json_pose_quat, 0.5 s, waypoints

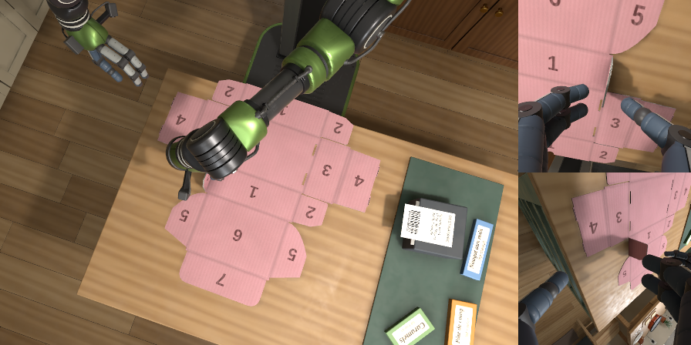R 510 -334 168, 26 57 -78, 5 80 60, 80, tips 0 -49 146, 12 48 147, -12 48 146. L 648 -112 129, -1 5 -100, 8 -100 -5, 34, tips 0 26 145, 12 -25 146, -12 -25 146. Base. Camera 767 58 933, -18 -6 -98, -31 95 0
{"right": {"position": [0.510, -0.334, 0.168], "rotation": [0.117, 0.067, 0.940, 0.313], "gripper": 0.080, "thumb": [0.000, -0.049, 0.146], "index": [0.012, 0.048, 0.147], "middle": [-0.012, 0.048, 0.146]}, "left": {"position": [0.648, -0.112, 0.129], "rotation": [0.027, -0.999, -0.041, 0.004], "gripper": 0.034, "thumb": [0.000, 0.026, 0.145], "index": [0.012, -0.025, 0.146], "middle": [-0.012, -0.025, 0.146]}, "base": [0.000, 0.000, 0.000]}

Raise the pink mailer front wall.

{"right": {"position": [0.510, -0.334, 0.169], "rotation": [0.117, 0.066, 0.940, 0.313], "index": [0.012, 0.048, 0.146]}, "left": {"position": [0.642, -0.102, 0.133], "rotation": [0.066, -0.994, 0.035, -0.086], "gripper": 0.059, "thumb": [0.000, 0.042, 0.145], "index": [0.012, -0.041, 0.146], "middle": [-0.012, -0.041, 0.146]}}
